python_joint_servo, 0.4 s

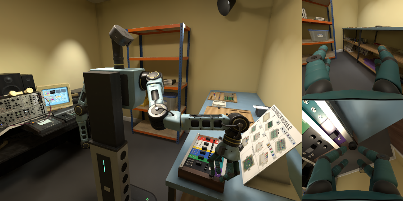R joints -63 19 89 83 53 -106 44, -163 -624 941, -21 15 -97, -57 -82 0, 23, tips 19 -20 131, 19 20 131, -19 19 131, -19 -19 131. L joints -9 34 -80 38 48 96 88, 204 260 733, 83 -54 10, -55 -84 4, 112, tips 19 66 131, 19 -66 131, -19 -66 131, -19 66 131. Torso joints 766. Base. Camera -730 -601 1401, 86 42 -28, 44 -90 -2
right.servo_j([-1.095, 0.336, 1.561, 1.451, 0.924, -1.847, 0.776])
right.gripper.move(0.023)
right.move_thumb(0.019, -0.020, 0.131)
right.move_index(0.019, 0.020, 0.131)
right.move_middle(-0.019, 0.019, 0.131)
right.move_ring(-0.019, -0.019, 0.131)
left.servo_j([-0.153, 0.602, -1.389, 0.661, 0.836, 1.675, 1.544])
left.gripper.move(0.112)
left.move_thumb(0.019, 0.066, 0.131)
left.move_index(0.019, -0.066, 0.131)
left.move_middle(-0.019, -0.066, 0.131)
left.move_ring(-0.019, 0.066, 0.131)
torso.move(0.766)
base.move(0.000, 0.000, 0.000)

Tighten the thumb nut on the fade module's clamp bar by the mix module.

right.servo_j([-1.010, 0.196, 1.607, 1.647, 0.774, -1.692, -0.236])
right.move_middle(-0.019, 0.020, 0.131)
left.servo_j([-0.153, 0.599, -1.389, 0.657, 0.835, 1.676, 1.545])
